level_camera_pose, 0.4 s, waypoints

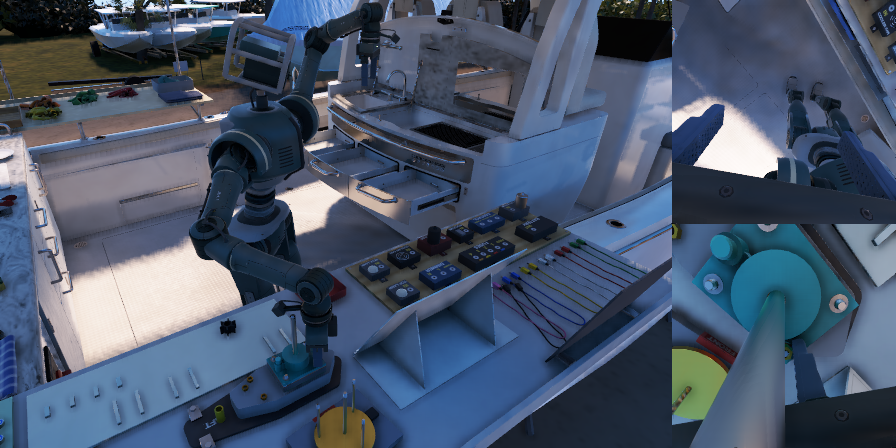R -44 775 711, 0 100 0, -4 0 100, 18. L 115 330 1574, 0 100 0, -31 0 -95, 110. Base. Camera 865, 0 51 86, 100 0 0
R489694428500600500496500600018 L529582643500600500469500405110 B500500500

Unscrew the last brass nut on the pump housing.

R489694428500600500504500600009
